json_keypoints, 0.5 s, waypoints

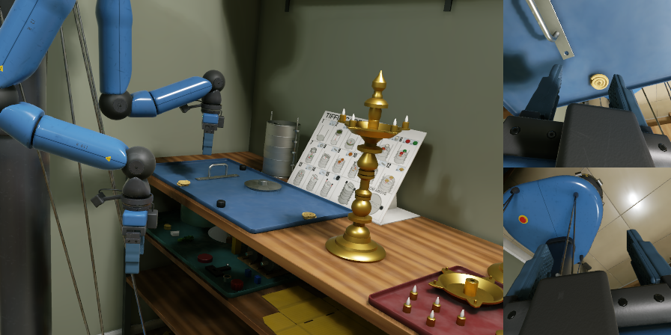R 190 -216 815, 0 0 -100, 0 -100 0, 94. L 357 334 962, -3 0 -100, 0 -100 0, 60. Base. Camera 299 -1285 1308, 13 96 -24, 99 -11 8
{"right": {"points": [189.9, -215.8, 935.1, 189.6, -159.3, 814.8, 189.6, -273.3, 815.3]}, "left": {"points": [360.9, 333.6, 1081.7, 356.9, 293.7, 961.7, 357.0, 373.5, 961.7]}, "base": [0.0, 0.0, 0.000]}

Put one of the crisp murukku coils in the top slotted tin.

{"right": {"points": [189.9, -215.8, 935.3, 189.6, -159.3, 815.0, 189.6, -273.3, 815.5]}, "left": {"points": [303.1, 298.8, 1038.8, 299.7, 256.5, 919.6, 279.4, 333.7, 919.5]}}
